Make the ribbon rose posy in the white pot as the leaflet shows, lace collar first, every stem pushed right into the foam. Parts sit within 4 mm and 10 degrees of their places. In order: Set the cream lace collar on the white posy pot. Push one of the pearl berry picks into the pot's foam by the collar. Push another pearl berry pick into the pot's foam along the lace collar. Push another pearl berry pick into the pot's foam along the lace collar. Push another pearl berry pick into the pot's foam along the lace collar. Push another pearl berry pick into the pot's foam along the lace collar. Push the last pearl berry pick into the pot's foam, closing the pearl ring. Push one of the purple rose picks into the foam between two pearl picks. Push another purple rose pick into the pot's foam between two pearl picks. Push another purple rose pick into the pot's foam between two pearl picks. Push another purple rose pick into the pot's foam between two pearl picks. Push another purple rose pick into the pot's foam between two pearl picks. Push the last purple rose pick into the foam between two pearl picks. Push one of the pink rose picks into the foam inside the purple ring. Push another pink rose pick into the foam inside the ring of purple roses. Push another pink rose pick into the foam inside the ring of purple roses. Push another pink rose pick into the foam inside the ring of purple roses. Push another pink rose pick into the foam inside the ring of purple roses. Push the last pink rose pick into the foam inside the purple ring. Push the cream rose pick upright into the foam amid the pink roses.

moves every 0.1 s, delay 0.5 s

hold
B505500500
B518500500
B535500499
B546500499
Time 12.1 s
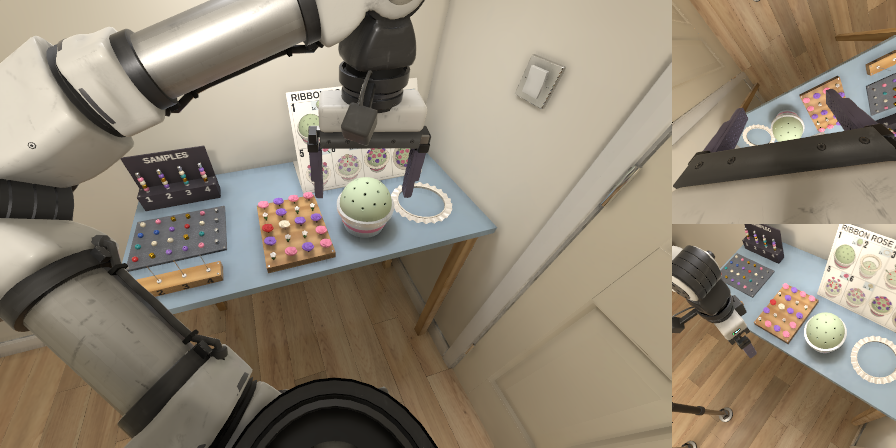C546 R509564327500600500400500499110e432535291

B546500499
B535500500
B517500500
hold
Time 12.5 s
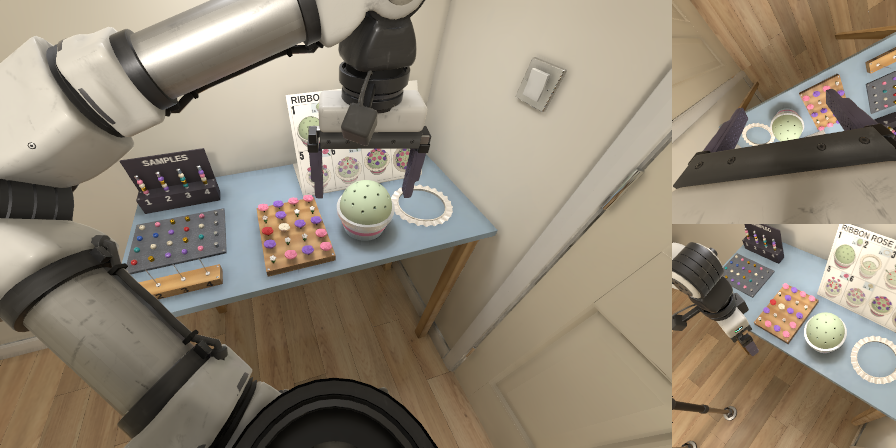C546 R509564327500600501400500499110e432535292

hold
hold
hold
hold
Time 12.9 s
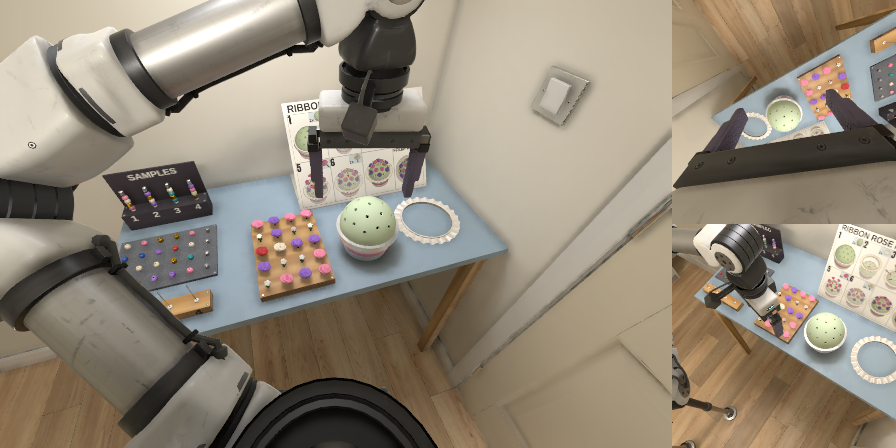C546 R509564327500600500400500499110e432535290

hold
R510514509500493500460
R519529520500486500460
R526538526500482500460e515509529
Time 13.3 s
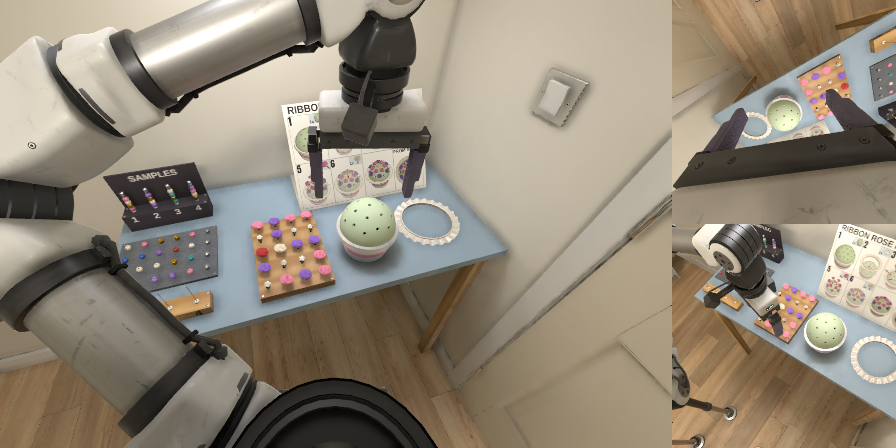C546 R509564327500600500400500499110e432535291

R527539526500481500460e517515534
R528540527500480500460e517523538
R527541527501480500470e520519534
R528541527501480500500
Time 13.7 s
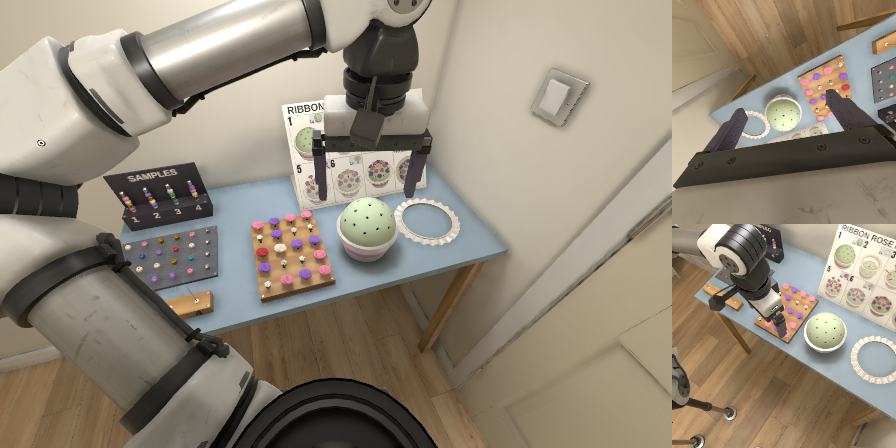C546 R510566328500600500400500496110e433535292

R528540527501480500500
R527540527501480500500e523518528
R527540527501480499500e523528530
R527541527501480499500e524526527
